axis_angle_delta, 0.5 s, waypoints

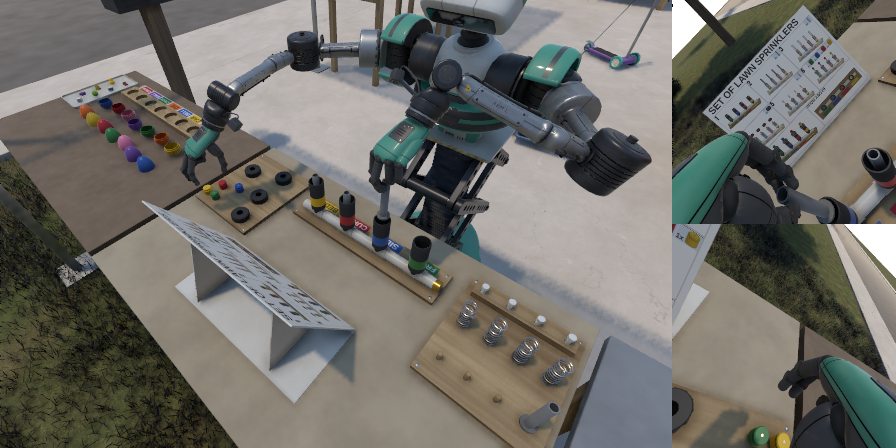R 690 -412 106, 0 -2 -100, 97 -22 0, 68, tips 15 6 124, 24 88 126, 6 89 125, -10 40 66, -21 39 60. L 531 76 238, 2 1 -100, -98 21 -1, 11, tips 15 -33 124, 24 -57 126, 6 -60 126, -10 -41 60, -21 -40 55. Base. Camera 991 375 699, -48 -48 -73, -67 74 -3

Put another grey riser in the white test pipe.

right position: 0.0 0.0 0.0; gripper: 6.8; thumb: 0.0 0.0 0.0; index: 0.0 0.0 0.0; middle: 0.0 0.1 0.0; ring: 0.0 0.0 0.0; little: 0.0 0.0 -0.1
left position: -0.1 -0.2 -6.0; rotation: 0.49 -0.85 -0.22 0.9; gripper: 0.0; thumb: 0.0 -0.6 -0.1; index: -0.1 0.3 -0.1; middle: 0.0 0.3 -0.2; ring: 0.0 0.0 0.1; little: 0.0 0.0 0.0
base: 0.0 0.0 0.0
